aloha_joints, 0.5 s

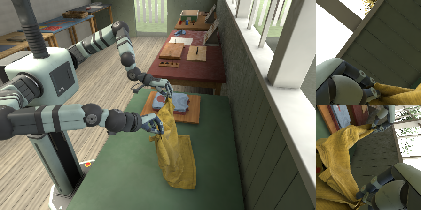R joints 113 51 65 88 22 -19 -121, 634 -188 1098, 55 8 -83, 21 95 22, 0, tips 8 42 102, 18 38 104, 5 47 108, -11 38 103. L joints 120 20 56 103 48 46 -13, 631 80 1093, 53 0 -85, -85 1 -53, 0, tips 13 -36 105, 18 -45 106, 5 -42 106, -11 -38 102. Torso joints 786. Base. Camera 765 -716 1610, -19 80 -58, 98 22 -2
[2.090, 0.341, 0.981, 1.802, 0.843, 0.804, -0.228, 0.00, 0.013, -0.036, 0.105, 0.018, -0.045, 0.106, 0.005, -0.042, 0.106, -0.011, -0.038, 0.102, 1.964, 0.881, 1.130, 1.537, 0.392, -0.323, -2.118, 0.00, 0.008, 0.042, 0.102, 0.018, 0.038, 0.104, 0.005, 0.047, 0.108, -0.011, 0.038, 0.103, 0.786, 0.000, 0.000, 0.000]

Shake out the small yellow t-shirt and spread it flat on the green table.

[2.005, 0.325, 1.004, 2.013, 1.086, 0.895, 0.065, 0.00, 0.019, -0.072, 0.081, 0.015, -0.020, 0.093, 0.004, -0.031, 0.099, -0.011, -0.038, 0.102, 1.902, 1.030, 1.117, 1.790, 0.426, -0.227, -2.141, 0.00, 0.017, 0.071, 0.083, 0.015, 0.020, 0.094, 0.004, 0.030, 0.098, -0.011, 0.038, 0.103, 0.787, 0.000, 0.000, 0.000]
